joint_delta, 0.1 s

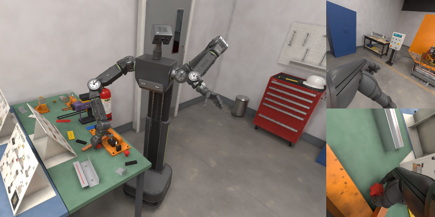R joints 62 31 -109 76 51 -66 76, 470 -225 25, -46 -19 -87, 86 -32 -39, 18, tips 13 19 105, 12 62 105, 5 37 62, -8 34 55, -18 33 50. L joints 12 142 -19 141 -114 77 12, 364 484 514, 69 37 -61, 49 -87 2, 81, tips 13 10 103, 18 -89 104, 3 -89 105, -11 -90 102, -24 -88 86. Torso joints 930. Base. Camera 1385 538 1009, -83 -28 -49, -37 92 10

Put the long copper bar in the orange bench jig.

R511503504516505484501485t500506499i501492499m500500497r500500497l501500498 B500500500
